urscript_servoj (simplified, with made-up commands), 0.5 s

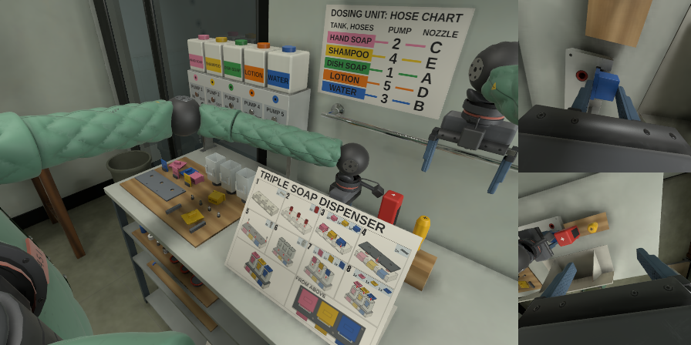R joints 99 57 -87 95 -85 100 -142, 813 -404 350, 0 0 -100, 0 -100 0, 110. L joints 84 8 -95 75 85 -82 -22, 840 -164 79, 0 0 -100, -100 0 0, 41. Torso joints 614. Base. Camera 163 -458 669, 62 58 -52, 68 -73 0
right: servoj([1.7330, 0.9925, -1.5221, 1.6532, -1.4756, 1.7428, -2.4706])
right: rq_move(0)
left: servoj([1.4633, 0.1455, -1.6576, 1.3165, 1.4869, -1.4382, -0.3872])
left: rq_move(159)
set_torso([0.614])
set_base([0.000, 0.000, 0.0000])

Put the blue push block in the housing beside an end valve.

right: servoj([1.7325, 0.9931, -1.5221, 1.6525, -1.4755, 1.7423, -2.4718])
left: servoj([1.4584, 0.1440, -1.6589, 1.3132, 1.4825, -1.4344, -0.3852])
left: rq_move(182)
set_base([0.000, 0.000, -0.0005])
